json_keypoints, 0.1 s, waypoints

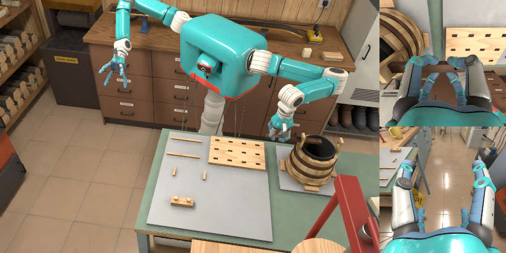R 522 -242 178, 72 60 -35, 27 -70 -66, 126, tips 0 -73 123, 73 0 123, 0 73 123, -73 0 123. L 251 537 192, -4 -2 -100, 99 -12 -4, 26, tips 0 20 121, 19 0 121, 0 -19 121, -18 0 120. Base. Camera 1152 890 1060, -53 -50 -69, -72 69 5
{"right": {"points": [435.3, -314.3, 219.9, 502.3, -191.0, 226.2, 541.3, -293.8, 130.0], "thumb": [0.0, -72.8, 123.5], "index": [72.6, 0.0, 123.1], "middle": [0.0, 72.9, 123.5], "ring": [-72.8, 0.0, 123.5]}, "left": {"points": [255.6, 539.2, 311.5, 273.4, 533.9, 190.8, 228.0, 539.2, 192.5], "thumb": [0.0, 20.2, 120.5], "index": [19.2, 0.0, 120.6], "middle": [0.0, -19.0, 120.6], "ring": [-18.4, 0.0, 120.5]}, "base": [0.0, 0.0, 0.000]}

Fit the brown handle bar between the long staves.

{"right": {"points": [435.5, -315.5, 218.1, 502.2, -192.1, 225.5, 541.9, -294.2, 129.0], "thumb": [0.0, -71.9, 123.4], "index": [72.4, 0.0, 123.1], "middle": [0.0, 72.6, 123.8], "ring": [-72.7, 0.0, 123.5]}, "left": {"points": [245.1, 551.6, 312.2, 255.4, 547.2, 191.8, 224.9, 550.8, 192.9], "thumb": [0.0, 5.1, 112.5], "index": [-11.8, -5.0, 99.6], "middle": [-1.0, 13.0, 95.6], "ring": [12.6, -4.0, 96.5]}, "base": [0.1, 0.0, 0.000]}
